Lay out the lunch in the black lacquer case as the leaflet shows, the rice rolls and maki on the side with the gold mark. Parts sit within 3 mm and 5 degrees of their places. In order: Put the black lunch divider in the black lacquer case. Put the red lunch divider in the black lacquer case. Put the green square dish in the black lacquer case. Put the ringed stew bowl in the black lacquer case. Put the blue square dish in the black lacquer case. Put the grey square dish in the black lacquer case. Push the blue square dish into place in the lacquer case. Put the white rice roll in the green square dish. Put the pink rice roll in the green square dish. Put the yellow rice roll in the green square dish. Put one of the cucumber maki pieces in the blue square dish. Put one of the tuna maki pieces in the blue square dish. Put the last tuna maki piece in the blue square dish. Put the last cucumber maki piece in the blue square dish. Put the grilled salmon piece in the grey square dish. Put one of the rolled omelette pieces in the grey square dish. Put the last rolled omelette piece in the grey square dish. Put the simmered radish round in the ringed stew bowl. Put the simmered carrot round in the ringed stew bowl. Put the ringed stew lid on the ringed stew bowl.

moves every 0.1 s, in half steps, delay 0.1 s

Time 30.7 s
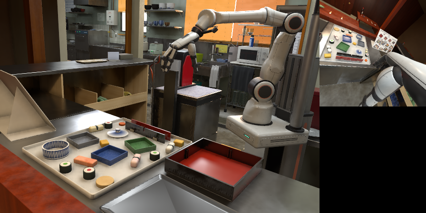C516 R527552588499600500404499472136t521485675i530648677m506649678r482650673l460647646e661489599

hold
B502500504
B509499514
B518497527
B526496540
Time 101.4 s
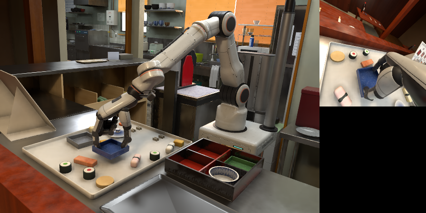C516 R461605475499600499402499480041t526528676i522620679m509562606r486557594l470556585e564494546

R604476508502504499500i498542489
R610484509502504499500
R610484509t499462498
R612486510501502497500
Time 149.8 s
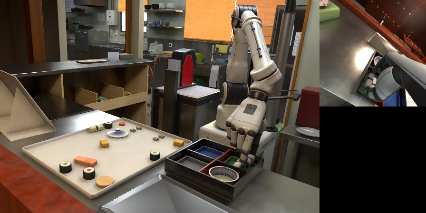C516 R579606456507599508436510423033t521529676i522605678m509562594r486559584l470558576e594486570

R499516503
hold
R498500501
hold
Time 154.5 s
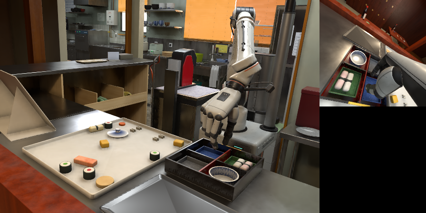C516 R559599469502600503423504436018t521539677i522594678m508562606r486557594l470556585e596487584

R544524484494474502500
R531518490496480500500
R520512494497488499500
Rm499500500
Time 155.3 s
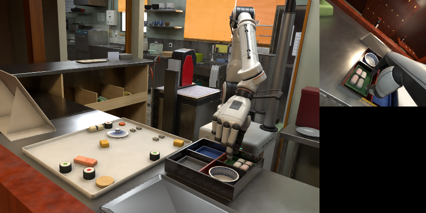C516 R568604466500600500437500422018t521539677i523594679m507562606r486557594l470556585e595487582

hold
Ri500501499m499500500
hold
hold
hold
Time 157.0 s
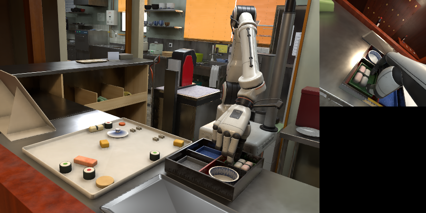C516 R569612465500600500437500422017t521540676i526595678m506562604r486557593l470556584e594486576

Ri498499500m501500495r500500496l500501497
Rm501500496r500501497l500501497
Rt500501500m501501497r500501497
Rt500497500m500500507r500499504l501498504
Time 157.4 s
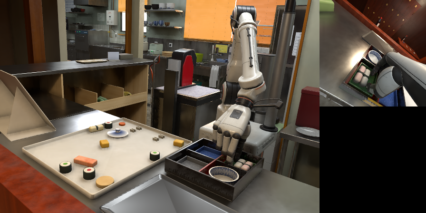C516 R569612465500600500437500422014t522542676i523594678m508562598r486558588l470557579e594486576

Ri499500500m500500508r500499506l500499506
R497498502m501500506
R496498505i499499500
R496498505i498499500
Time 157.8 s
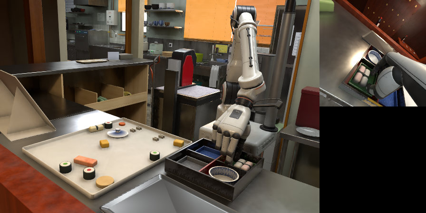C516 R569612465500600500437500422017t521539676i523595678m509561605r486557593l469556585e594486576

R496498505t500499501l501500500
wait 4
Ri501500500m499500500
hold
hold
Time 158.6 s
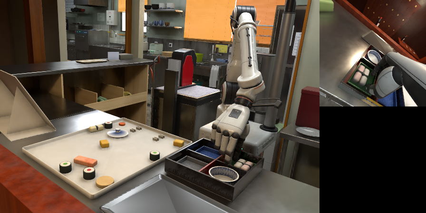C516 R568612465500600500437500422018t521538677i522594678m509561605r486557593l470556585e594486577

R497498502500506500500
R493498504500512500500
hold
R498500504
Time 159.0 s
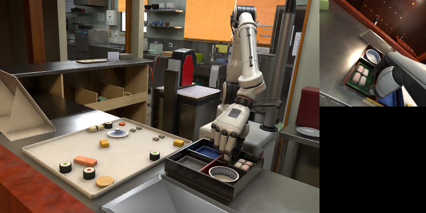C516 R567612466500600500433500426018t521538677i523594678m508561605r486557593l470556585e594486577

R496500505500502500500
R496500505
R498500504500500500500
hold
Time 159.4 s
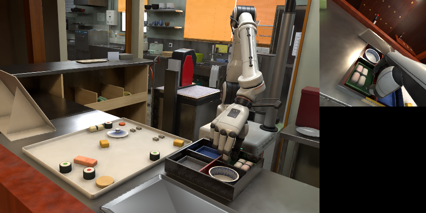C516 R567612466500600500432500426018t521538677i523594678m508561605r486557593l470556585e594486577

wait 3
Ri499499500
R497498502
hold
R498498504m499501500
Ri499500500
hold
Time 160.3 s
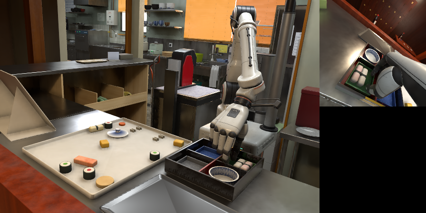C516 R567612467500600500432500426018t521538677i522594678m508561605r486557593l470556585e594486577

Rm499500501
R498500501
Rm498500501
hold
Ri500500499
Rm498500500
R498494501i501501500
R499474503i503501501m498500500
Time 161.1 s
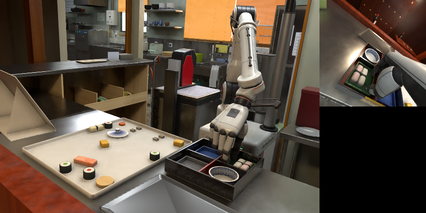C516 R566612467500600500432500426017t521538677i524592677m506562606r486557593l470556585e594486577

R496450505t500499500i503503501m498500500
R480436513500508500500i503502500m498500500
R458438524500516500500i502502500m498500500
R432458538502524499500
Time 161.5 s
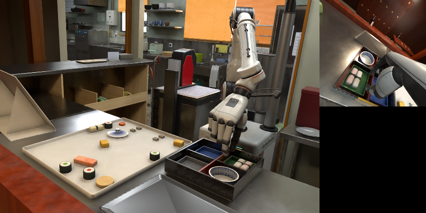C516 R563601468500600499429499429019t521538677i528595678m504562606r486557593l470556585e595487584

R412482548502532499500i501501500
R404494554500536500500m499500500
R402496555501536502500
R403494556502536503500m499500500
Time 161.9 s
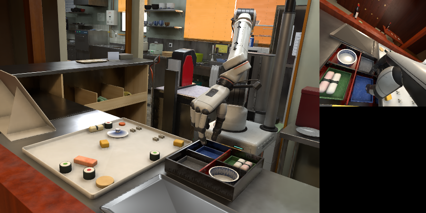C516 R545597478501600499415501447020t521538677i530596678m503562606r486557593l470556585e600488589

R402494555502536503500
R402494555502536503500
R402496555502536503500m499500500
R402498555502538503500
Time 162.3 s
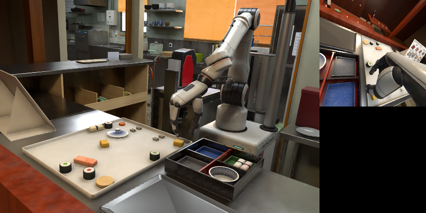C516 R523596490502600499404501471020t521538677i530596678m502562605r486557594l470556585e602487585

R402498555502538503500
R400500556503536505500i500499500
R403502556503536505500
R403504556502538503500m499500500
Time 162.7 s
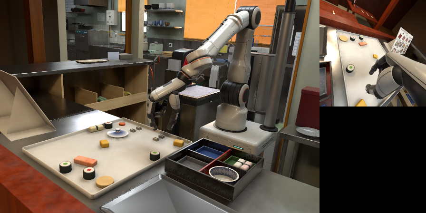C516 R500596503501600499400501502020t521538677i531596678m502561605r486557594l470556585e598486574

R402504555502538503500
R402506555502536503500
R402506555502536503500
R404508554503536505500r499500500
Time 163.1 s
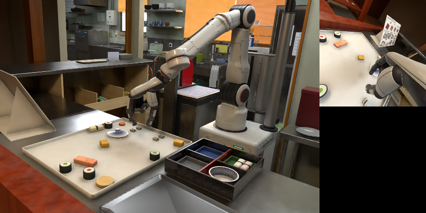C516 R481596513502600498403502525020t521538677i531596678m501561605r486557594l470556585e589486567

R404510554503536505500
R404512554502536503500
R403512556502536503500
R403512556502536503500
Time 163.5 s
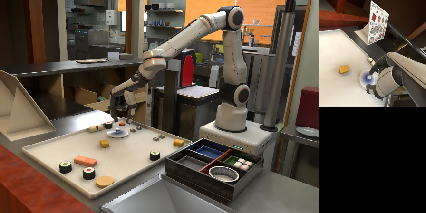C516 R460599524501600499414502550019t521538677i531595678m501561605r485557594l470556585e574489559

R404512554502536503500
R412510548502534503500
R422510545502530503500
R440508536502522503500
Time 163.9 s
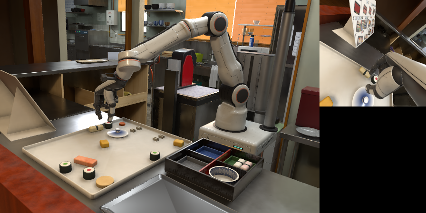C516 R440601535501600499429501571019t521538677i531595678m501561605r485557594l470556585e556496554

R458506524502516503500
R480502513
R496500505
hold
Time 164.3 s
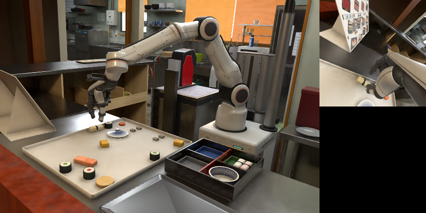C516 R431602540500600499437500577019t521538677i531595678m501561605r485557594l470556585e547501552

hold
hold
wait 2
R503496501
hold
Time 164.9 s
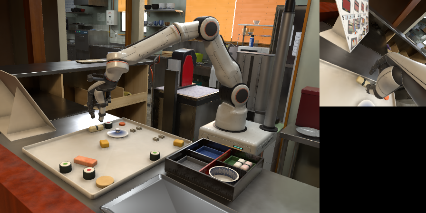C516 R432602540499600500436500577019t521538677i531595678m501561605r485557594l470556585e547501552

R503498501
hold
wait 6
R498504497t500493500i499507500
R493510493t500492500i499508500r499500500
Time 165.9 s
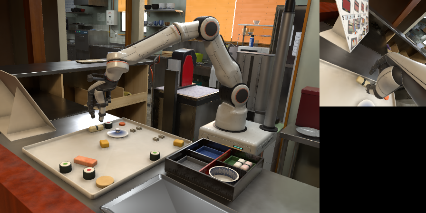C516 R432602539499600500436500577020t521537677i531596678m501561605r485557594l470556585e547501552

R492512491
R493510493500500500500
R497504495
hold
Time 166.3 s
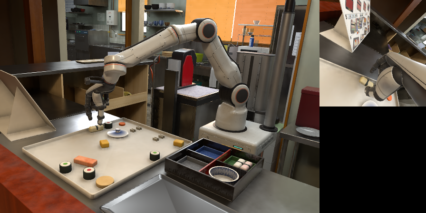C516 R429605537500600500436500577031t521530677i531604678m501561605r484557594l469556585e545503551

R503498501500500500500
hold
Ri499499500
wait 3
R506504501
R510512501i499499500
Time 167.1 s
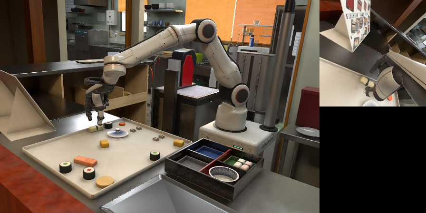C516 R429605537500600500436500577032t521529677i530604678m501561605r484557594l469556585e544503551

R513516499
R513514499
R512514500500498500500
R511514498
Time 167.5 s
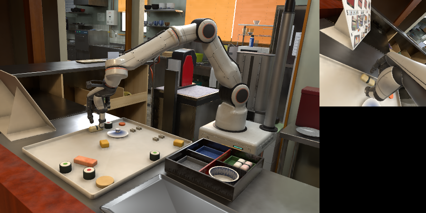C516 R432609537500600500436500577032t521529677i530604679m501561605r484557594l469556585e545503551

R508508497
R508500497i498499500
R507496496
R507498496
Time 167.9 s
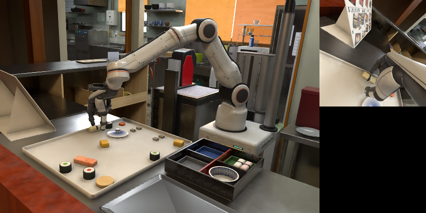C516 R433611536500600500436500577032t521529677i530604679m501561605r484557594l469556585e545503550

R507498496
R507498496
R507500496i498499499
R507500496i497498499
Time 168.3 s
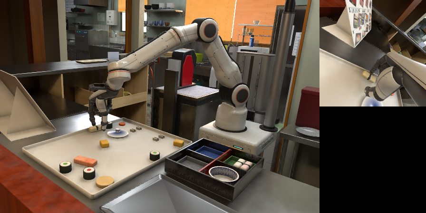C516 R434611535500600500436500577032t521529677i529604679m501561605r484557594l469556585e546503550

R507502496i496498499
R507502496i497498500
R507504496i500499500
R507504496i501499500
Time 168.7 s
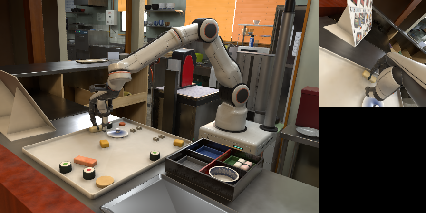C516 R435611534500600500436500577032t521529677i527605678m501561604r484557594l469556585e546503549

R505502497i501498500
R505500497
R507500496
R508500495
